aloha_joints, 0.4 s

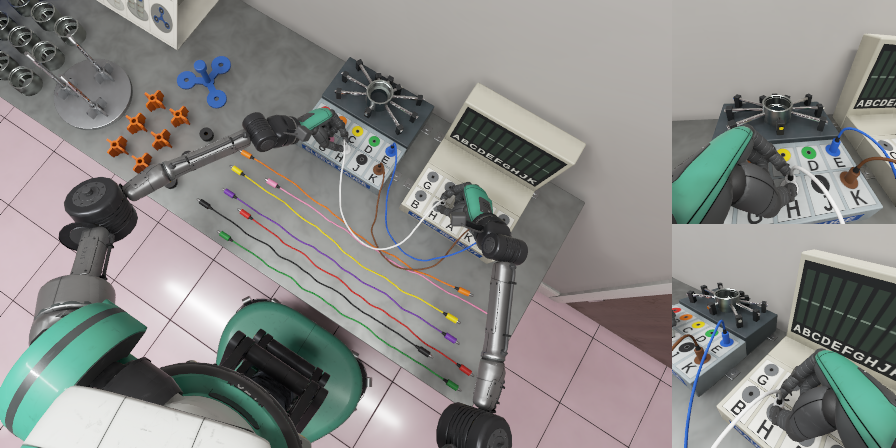R joints 54 31 -48 67 73 -51 11, 630 -121 908, -11 46 -88, 97 23 0, 2, tips 17 35 124, 17 59 125, 7 45 63, -10 42 56, -22 42 51. L joints 54 44 -63 77 73 -29 44, 631 153 902, 9 -65 -76, -99 -12 -1, 2, tips 14 -35 124, 16 -58 126, 7 -45 63, -10 -43 56, -22 -41 51. Torso joints 312. Base. Camera 275 -58 1877, 18 12 -98, 54 -84 0
[0.946, 0.769, -1.102, 1.341, 1.274, -0.508, 0.761, 0.02, 0.014, -0.035, 0.124, 0.016, -0.058, 0.126, 0.007, -0.045, 0.063, -0.010, -0.043, 0.056, -0.022, -0.041, 0.051, 0.938, 0.540, -0.843, 1.162, 1.281, -0.885, 0.200, 0.02, 0.017, 0.035, 0.124, 0.017, 0.059, 0.125, 0.007, 0.045, 0.063, -0.010, 0.042, 0.056, -0.022, 0.042, 0.051, 0.312, 0.000, 0.000, 0.000]

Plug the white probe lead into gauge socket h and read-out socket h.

[0.946, 0.768, -1.103, 1.339, 1.275, -0.509, 0.759, 0.00, 0.015, -0.047, 0.120, 0.018, -0.046, 0.122, 0.007, -0.045, 0.063, -0.010, -0.043, 0.056, -0.022, -0.041, 0.051, 0.940, 0.538, -0.845, 1.169, 1.273, -0.889, 0.213, 0.00, 0.017, 0.045, 0.121, 0.018, 0.049, 0.122, 0.007, 0.044, 0.064, -0.010, 0.042, 0.056, -0.021, 0.041, 0.051, 0.312, 0.000, 0.000, 0.000]
